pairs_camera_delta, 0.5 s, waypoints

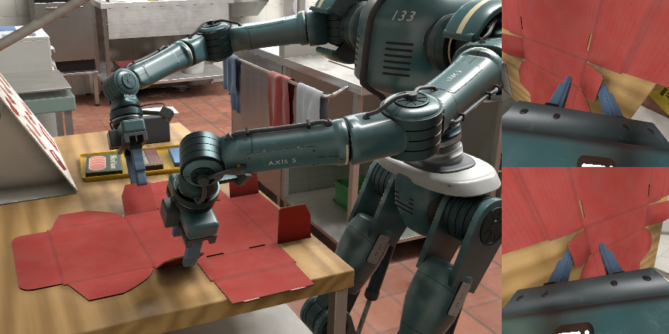R -231 31 1288, 20 97 -13, 34 -19 -92, 50. L -109 127 1022, -19 67 72, 35 73 -58, 50. Base. Camera 523, 0 -94 -34

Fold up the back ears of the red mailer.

R: position x=+25 y=-4 z=-65 rotation rx=+0.1 ry=+0.0 rz=-0.1 grip=-1 | L: position x=-27 y=-46 z=+48 rotation rx=+0.3 ry=+0.1 rz=-0.1 grip=-1 | base forward=+0 left=+0 turn_left=+0.0
